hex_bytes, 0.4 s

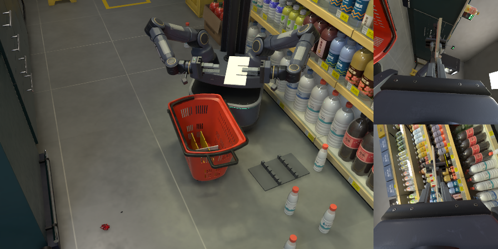R 147 969 1517, 97 -8 -24, 14 96 23, 25. L 276 959 1485, -97 8 23, -13 -96 -23, 3. Base. Camera 1664, 0 66 75, 100 0 0

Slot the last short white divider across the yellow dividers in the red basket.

7FA7FB914800800800C60800800800800800800FF7800800800
